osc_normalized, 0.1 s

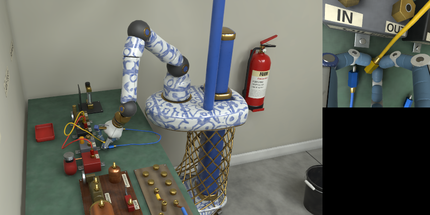R 456 183 830, 44 -29 -85, -26 -95 19, 12, tips 0 -17 132, 10 7 131, -9 8 131. Base. Camera 505 1517 1750, -21 -85 -48, -97 22 2

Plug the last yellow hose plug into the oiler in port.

[0.000, 0.000, 0.000, 0.000, 0.000, 0.000, 1.00, 0.000, 0.000, 0.000, 0.000, 0.000, 0.000, 0.000, 0.000, 0.000, 0.000, 0.000, 0.000]
